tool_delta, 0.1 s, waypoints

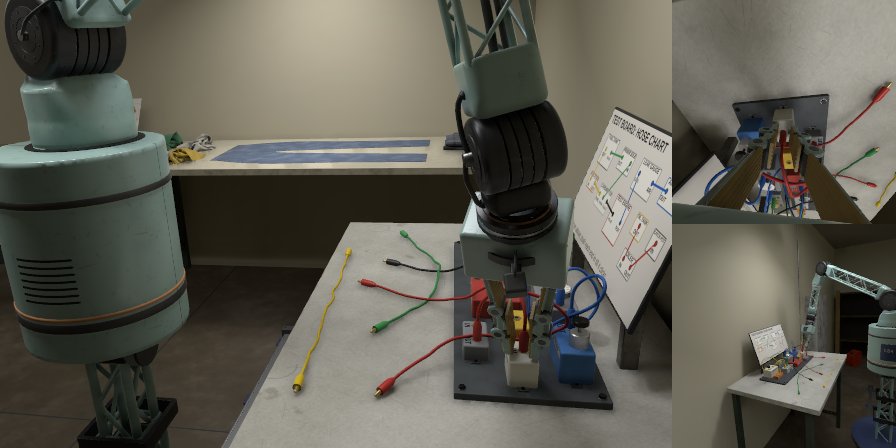R 245 426 737, 19 90 40, -90 0 44, 23. Base. Camera 501, -2 31 95, 100 5 0

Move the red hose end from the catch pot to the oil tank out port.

R501499499500500500477 B500500500
